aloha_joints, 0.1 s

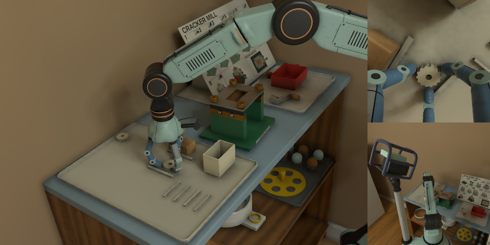R joints -13 55 56 -2 62 -60, 628 145 22, -1 -1 -100, 29 96 -1, 47, tips 0 -32 147, 27 15 147, -27 16 147. Torso joints 279. Base. Camera 303 1030 713, 25 -82 -52, -97 -24 -9
[-0.222, 0.956, 0.981, -0.038, 1.083, -1.043, 0.33, 0.000, -0.032, 0.147, 0.027, 0.015, 0.147, -0.027, 0.016, 0.147, 0.279, 0.000, 0.000, 0.000]

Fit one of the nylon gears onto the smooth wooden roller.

[-0.222, 0.961, 0.983, -0.038, 1.075, -1.042, 0.33, 0.000, -0.032, 0.147, 0.028, 0.016, 0.147, -0.027, 0.016, 0.147, 0.279, 0.000, 0.000, 0.000]
